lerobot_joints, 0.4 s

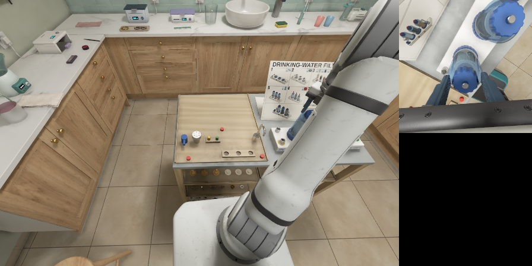R joints 44 24 101 0 56 -168, 432 -363 198, 0 1 -100, -84 -55 0, 53. Torso joints 499. Base. Camera -2 143 703, 60 -6 -80, -10 -100 0
{"j1.pos": 44.4, "j2.pos": 23.7, "j3.pos": 100.9, "j4.pos": 0.2, "j5.pos": 55.8, "j6.pos": -167.7, "grip.pos": 48, "t1.pos": 499.1, "forward.pos": 0.0, "left.pos": 0.0, "turn_left.pos": 0.0}

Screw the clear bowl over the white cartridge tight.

{"j1.pos": 44.4, "j2.pos": 23.7, "j3.pos": 100.9, "j4.pos": 0.2, "j5.pos": 55.8, "j6.pos": -167.7, "grip.pos": 31, "t1.pos": 499.1, "forward.pos": 0.0, "left.pos": 0.0, "turn_left.pos": 0.0}
